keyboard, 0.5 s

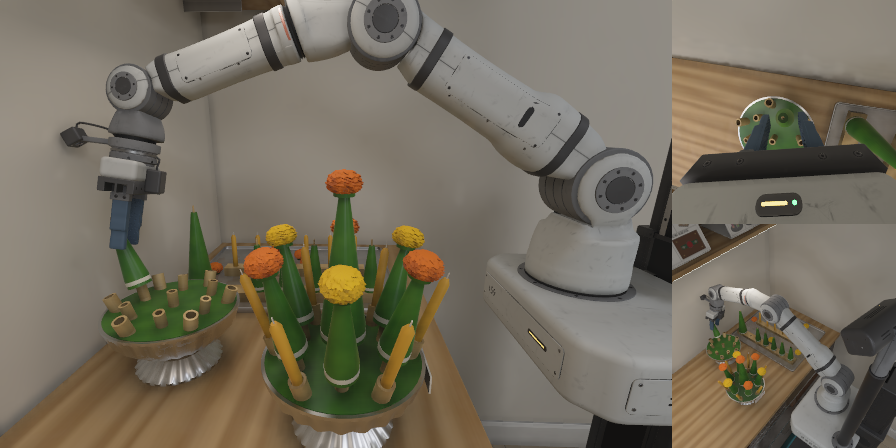R -329 163 508, -15 97 -19, -20 16 97, 40. Base. Camera 1156, 0 26 96, 100 0 0

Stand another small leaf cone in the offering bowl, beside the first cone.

> d23 r30 w27 i1 q1 j1
